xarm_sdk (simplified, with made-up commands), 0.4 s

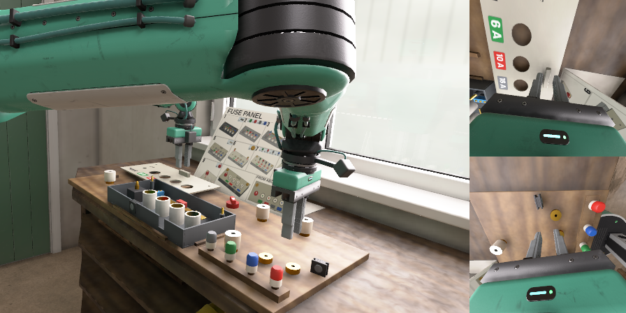R 584 -408 871, 0 0 -100, -99 -16 0, 25. L 745 163 856, 0 0 -100, 100 0 0, 23. Base. Camera 40 -778 1145, 69 69 -21, 71 -70 8
right.set_servo_cartesian([583.6, -408.2, 871.4, -179.9, 0.2, -80.5])
right.set_gripper_position(196)
left.set_servo_cartesian([745.1, 163.1, 856.3, -179.8, -0.1, 89.9])
left.set_gripper_position(176)
base.move(0.0, 0.0, 0.0)

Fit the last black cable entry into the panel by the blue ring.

right.set_servo_cartesian([603.1, -464.9, 862.0, -179.7, -0.3, -79.0])
left.set_servo_cartesian([745.1, 163.2, 856.4, -179.8, 0.0, 89.9])
